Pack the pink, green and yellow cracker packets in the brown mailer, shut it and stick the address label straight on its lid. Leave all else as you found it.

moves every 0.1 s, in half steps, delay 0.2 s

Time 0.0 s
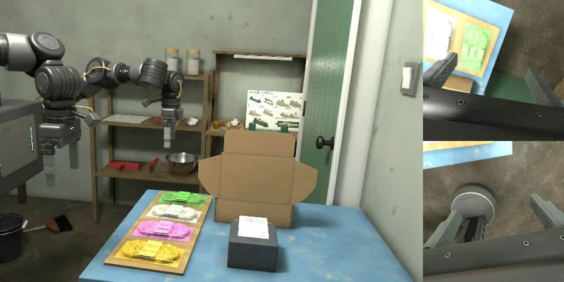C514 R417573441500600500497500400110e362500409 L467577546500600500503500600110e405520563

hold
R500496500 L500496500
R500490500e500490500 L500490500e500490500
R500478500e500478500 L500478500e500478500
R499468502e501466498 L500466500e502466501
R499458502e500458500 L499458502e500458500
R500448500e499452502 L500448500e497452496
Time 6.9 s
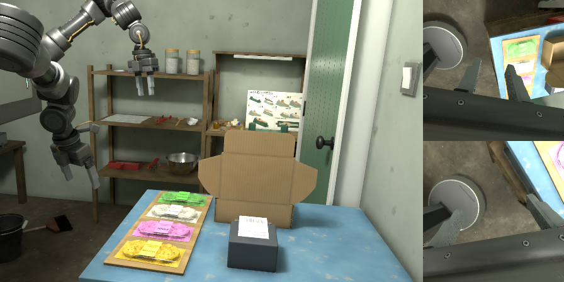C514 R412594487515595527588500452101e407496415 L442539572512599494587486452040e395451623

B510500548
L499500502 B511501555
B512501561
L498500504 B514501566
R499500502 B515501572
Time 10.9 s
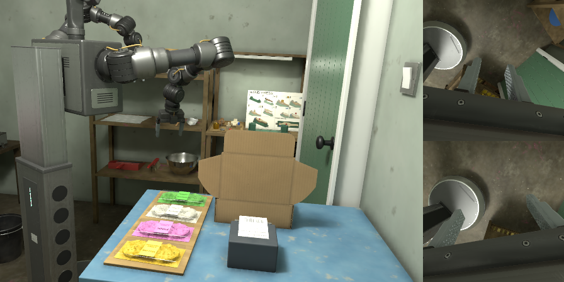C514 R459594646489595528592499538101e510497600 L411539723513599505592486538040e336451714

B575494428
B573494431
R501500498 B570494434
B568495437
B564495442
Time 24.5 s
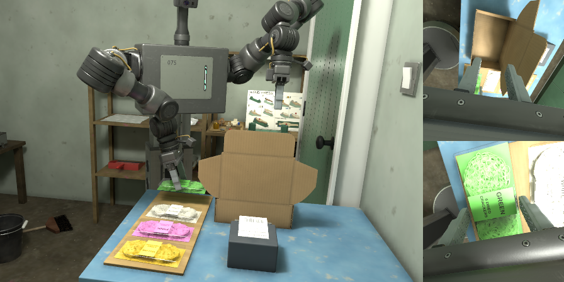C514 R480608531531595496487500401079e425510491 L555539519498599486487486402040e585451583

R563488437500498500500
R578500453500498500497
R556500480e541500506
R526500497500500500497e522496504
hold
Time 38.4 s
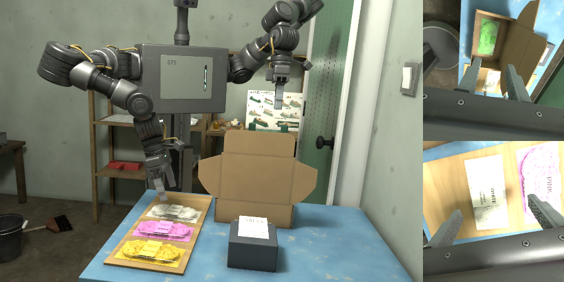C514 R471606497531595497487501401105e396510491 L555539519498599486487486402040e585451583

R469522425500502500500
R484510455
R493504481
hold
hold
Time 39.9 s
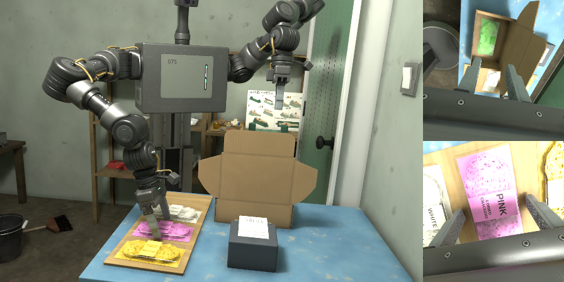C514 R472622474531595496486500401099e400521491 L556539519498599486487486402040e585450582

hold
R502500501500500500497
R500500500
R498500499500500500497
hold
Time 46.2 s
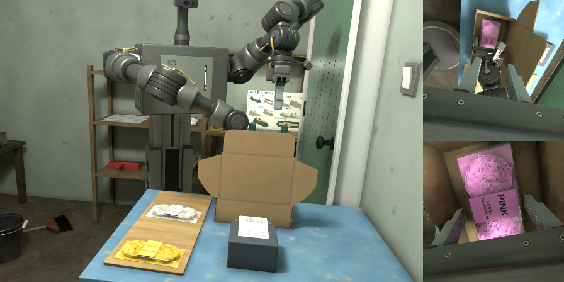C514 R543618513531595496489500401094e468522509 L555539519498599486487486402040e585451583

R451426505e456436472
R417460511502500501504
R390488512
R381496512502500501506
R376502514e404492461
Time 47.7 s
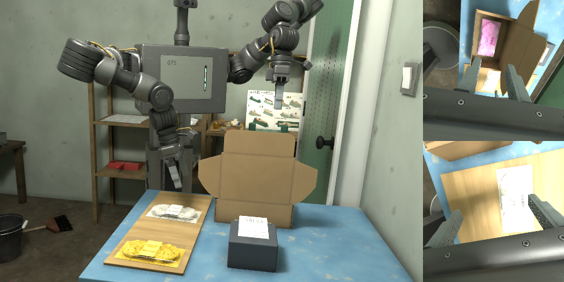C514 R480601513531595496488500401106e409507490 L555539519498599486487486402040e585451583

R464520385500504500500
R465520383500504500500e469508505
R465518383500504500500
R467516384500504500500
R466518386500504500500
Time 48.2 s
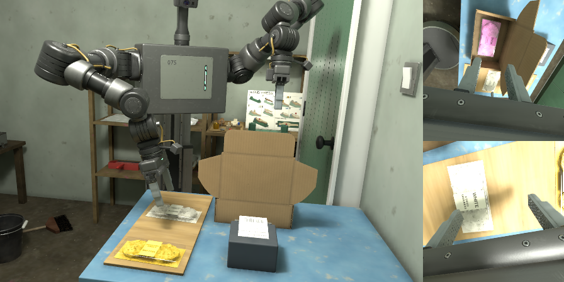C514 R470605486530595496485500401106e395509491 L555539519498599486487486402040e585451583

R465518383498504499500
R465518388497504501500
R471516402497504501500e529512496
R478512421e533506496
R488506452e521506497
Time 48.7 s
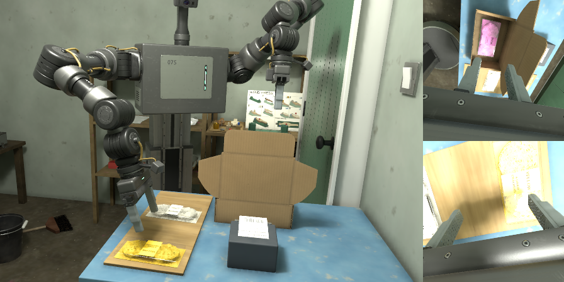C514 R462610458530595495483501402106e395513491 L555539519498599486487486402040e585451583

R495500482500502500500
R500500500500502500500
R499498502
hold
R517512497500500500497
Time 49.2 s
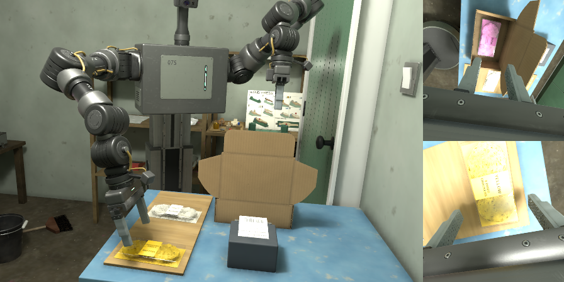C514 R459611447530595495481500402106e400514491 L555539519498599486487486402040e585451583

R545530490
R559548488500502500500
R552552489500502500497
R532544493
R512524497498500499497
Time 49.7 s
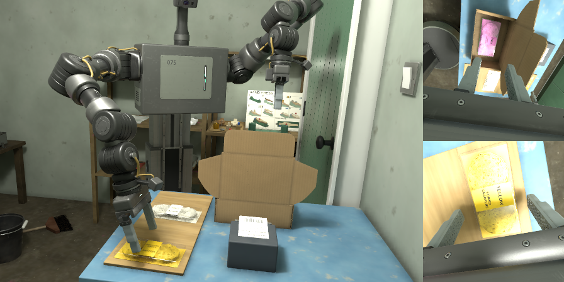C514 R465616446530595494481500402103e407519490 L555539519498599486487486402040e585451583

R502510501
R497500501498500499497
R500500500
R501500498499500502497
hold
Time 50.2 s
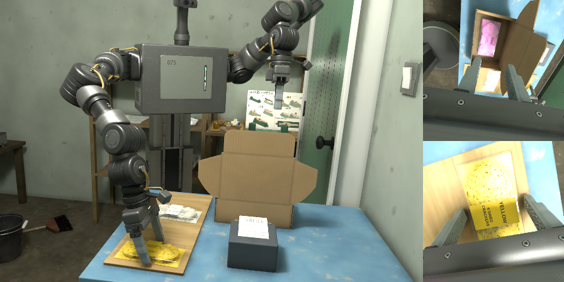C514 R469622445531595494480500402094e413524491 L555539519498599486487486402040e585451583

R499500502500500500497
hold
R497498501500500500497
hold
R501500498500500500497
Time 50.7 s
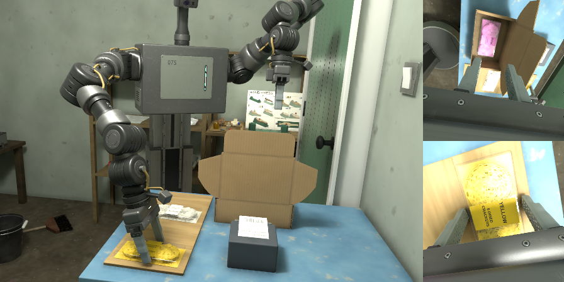C514 R470622445530595494480500402088e413524491 L555539519498599486487486402040e585451583

hold
R502500501500500500497
hold
hold
R500500500500500500497
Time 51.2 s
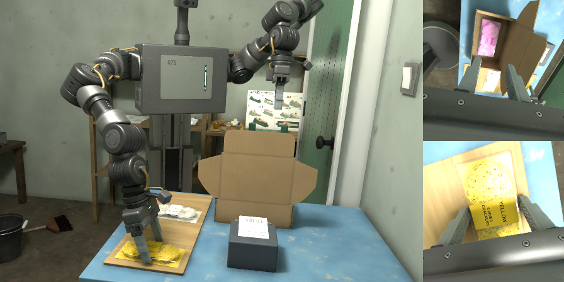C514 R470622445530595494480500402081e413524491 L555539519498599486487486402040e585451583

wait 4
R500500500500500500497
R500496500
R499474502
R500450504
R500436527e467448495
R503440559500498500500e456446499 Le502500501
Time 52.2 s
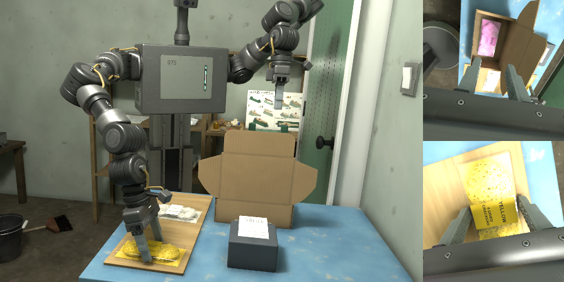C514 R470621445530595494480500402078e412523490 L555539519498599486487486402040e585451583

R506454589500496500500e446456501
R508470608e449472504
R507480619502496501500e456480503
R508482622502496501500e467484504
R508482622503496499500e480486504
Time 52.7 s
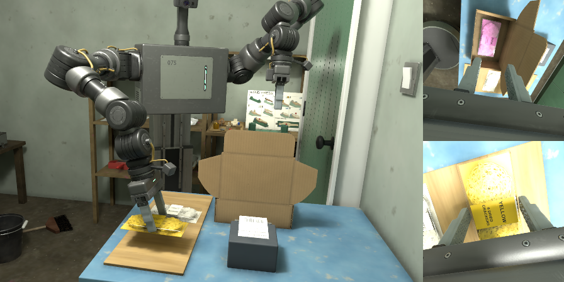C514 R470609460530595494482499402078e402512490 L555539519498599486487486402040e585451583

R508484622503496499500
R509480620500494500500
R508482622
R510482618500496500500e526490497
R515482613503496499500e542486496
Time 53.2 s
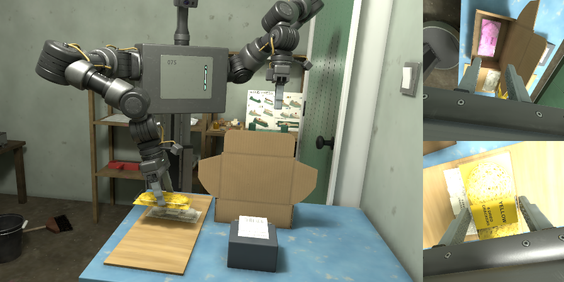C514 R472604490530595495485500401078e397509491 L555539519498599486487486402040e585451583

R528486600
R543488581502496501500
R566492552
R586494528
R604496505
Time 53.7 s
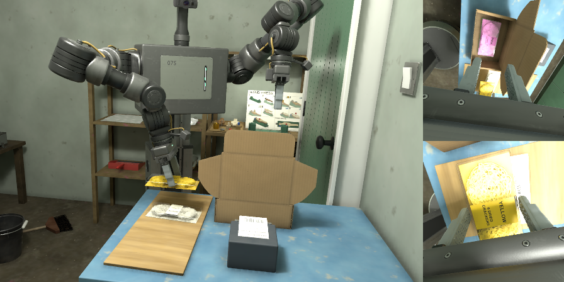C514 R477600515531595496488500401078e408507490 L555539519498599486487486402040e585451583

R614498493e602498513
R619498488e598496518
R620500486e600504523
R620500486e595508528
R620498486e591506532
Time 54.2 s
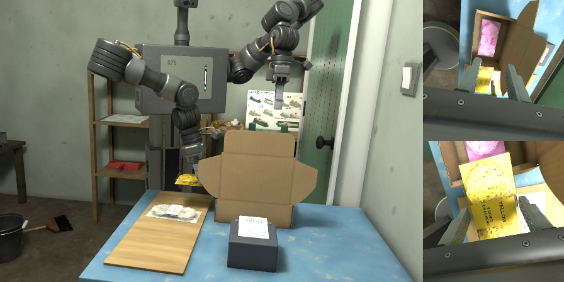C514 R502600517530595497488500401078e433506493 L555539519498599486487486402040e585451583

R620500486e593510538
R618496485e594506545
R604498487
R580504490
R548498492
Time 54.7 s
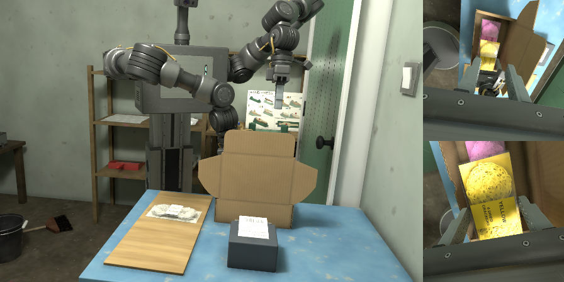C514 R532599514530595497488501401078e457508501 L555538519498599486487486402040e585450582

hold
R501500498
R498500499
hold
R500512500
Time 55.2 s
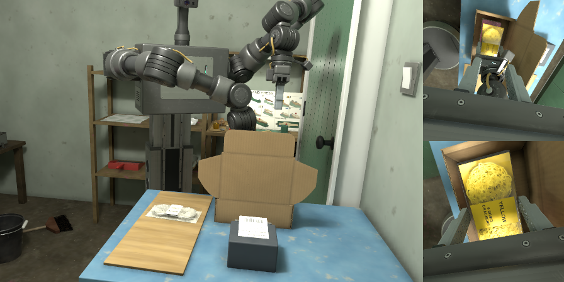C514 R543600513530595497488500401078e466509507 L555539519498599486487486402040e585451583

R500538500
R499560502
R497566501
R498556499
R498542499
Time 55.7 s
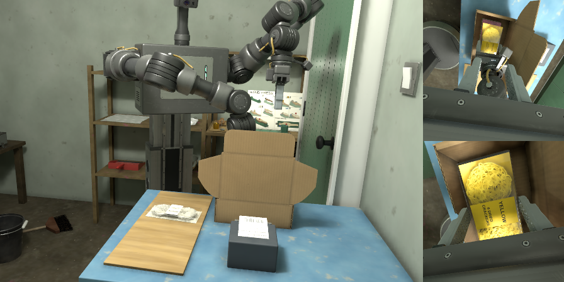C514 R543606513530595497488500401078e467514507 L555539519498599486487486402040e585451583

R500524500498500499516
R500510500
R500502500500500500500
hold
hold
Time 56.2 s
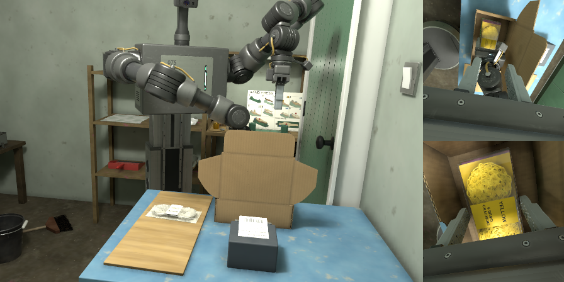C514 R543615513531595496488500401089e467521508 L555539519498599486487486402040e585451583

hold
R499500502500500500497
hold
hold
R500500500500500500497
hold
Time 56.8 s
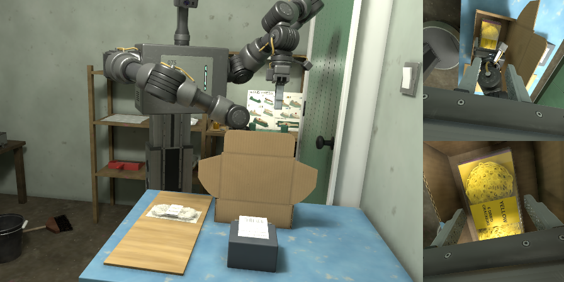C514 R543615513530595496489500401092e467521508 L555539519498599486487486402040e585451583

R500500500500500500497
hold
R500498500500500500497
hold
R500498500500500500497
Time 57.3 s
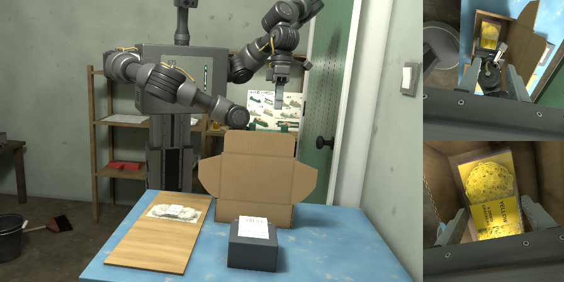C514 R543616513530595496489500401086e467522508 L555539519498599486487486402040e585451583

R500500500
R500500500500500500497
hold
hold
R500500500500500500497
hold
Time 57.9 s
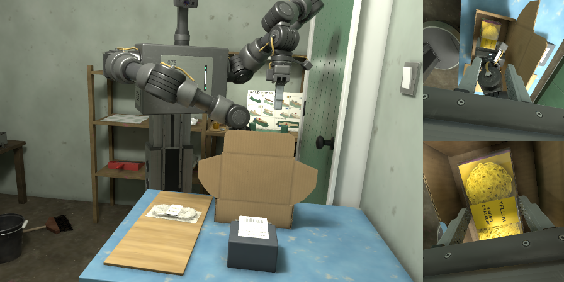C514 R543615513530595496489500401079e467521508 L555539519498599486487486402040e585451583

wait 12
R500496500e502490501
R503492499
R512490499
R516496499
R513502500
R507508499500500500515
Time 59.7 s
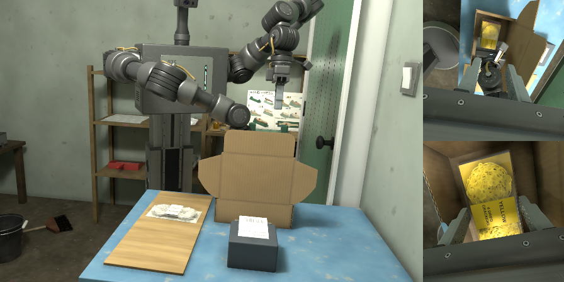C514 R544614513530595496488500401079e468520509 L555539519498599486487486402040e585451583

R503506499
R500504500
hold
hold
hold
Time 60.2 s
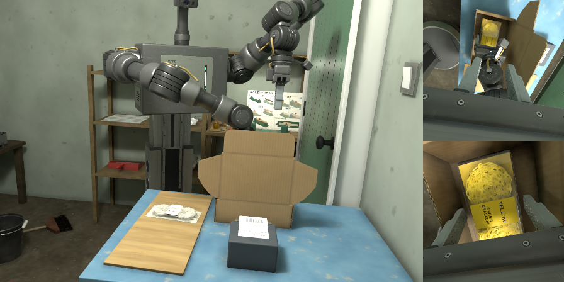C514 R546615512530595497489500401094e470521510 L555539519498599486487486402040e585451583

R495472502
R488446501
R475422501500500500497
R457420506e458434471
R429438508
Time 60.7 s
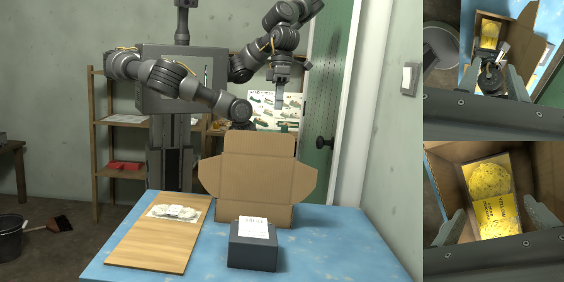C514 R545609513530595496488500401094e469518509 L555539519498599486487486402040e585451583

R404464512500500500488
R388482513
R383486513500500500495e404478459
R382488515e410480466
R384488515502498501495e406480470
